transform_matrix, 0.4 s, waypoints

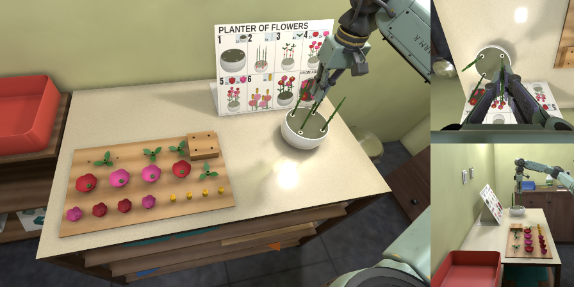R 736 -42 228, 0 0 -100, -26 97 0, 5. Base. Camera 229 197 629, 59 3 -81, 13 -99 6
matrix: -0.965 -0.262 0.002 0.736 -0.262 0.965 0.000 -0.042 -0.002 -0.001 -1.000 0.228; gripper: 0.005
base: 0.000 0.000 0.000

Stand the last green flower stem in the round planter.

matrix: -0.965 -0.262 0.002 0.730 -0.262 0.965 0.000 -0.043 -0.002 -0.001 -1.000 0.217; gripper: 0.000
